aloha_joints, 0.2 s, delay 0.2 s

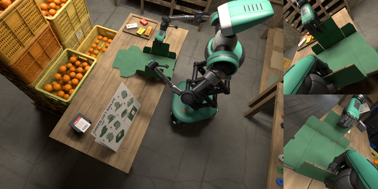R joints 46 43 -41 99 81 -78 -42, 475 -135 139, 0 -4 -100, 19 98 -4, 10, tips 15 36 123, 21 60 125, 4 62 125, -12 63 122, -27 65 110. L joints 41 39 -33 97 78 -84 -46, 477 148 138, -1 3 -100, -16 99 3, 3, tips 15 -38 123, 21 -55 123, 5 -57 124, -12 -60 122, -27 -63 110. Torso joints 290. Base. Camera 380 1030 1409, 10 -45 -89, -97 -24 1
[0.717, 0.687, -0.576, 1.700, 1.363, -1.460, -0.810, 0.03, 0.015, -0.038, 0.123, 0.021, -0.055, 0.123, 0.005, -0.057, 0.124, -0.012, -0.060, 0.122, -0.027, -0.063, 0.110, 0.795, 0.754, -0.719, 1.734, 1.408, -1.354, -0.731, 0.11, 0.015, 0.036, 0.123, 0.021, 0.060, 0.125, 0.004, 0.062, 0.125, -0.012, 0.063, 0.122, -0.027, 0.065, 0.110, 0.290, 0.000, 0.000, 0.000]

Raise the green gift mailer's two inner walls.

[0.625, 0.791, -0.419, 1.676, 1.554, -1.443, -0.962, 0.20, 0.015, -0.027, 0.123, 0.021, -0.065, 0.124, 0.005, -0.068, 0.124, -0.012, -0.068, 0.121, -0.027, -0.072, 0.110, 0.689, 0.883, -0.569, 1.729, 1.612, -1.315, -0.903, 0.32, 0.015, 0.022, 0.124, 0.021, 0.071, 0.126, 0.004, 0.071, 0.125, -0.012, 0.072, 0.122, -0.027, 0.073, 0.109, 0.290, 0.000, 0.000, 0.000]
